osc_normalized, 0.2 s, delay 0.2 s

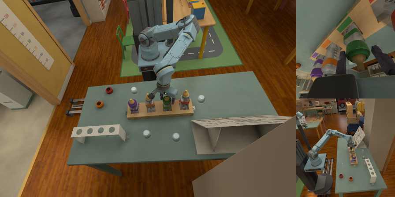R 626 75 122, 15 -9 -98, 52 85 1, 58. Base. Camera 1086 75 806, -56 -10 -82, 2 99 -13

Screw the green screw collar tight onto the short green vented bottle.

[0.072, 0.006, -0.003, -0.003, 0.000, 0.669, -0.62, 0.000, 0.000, 0.000]
